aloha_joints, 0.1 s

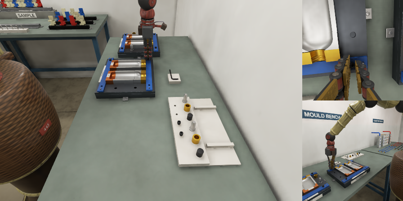R joints -43 39 30 65 6 43 -146, 535 499 68, -1 8 -100, -8 99 8, 10. Torso joints 319. Camera 629 -334 481, -7 74 -67, 100 9 -1
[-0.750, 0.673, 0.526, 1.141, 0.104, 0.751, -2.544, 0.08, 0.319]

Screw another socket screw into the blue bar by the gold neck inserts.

[-0.748, 0.675, 0.523, 1.144, 0.104, 0.749, -2.321, 0.00, 0.319]
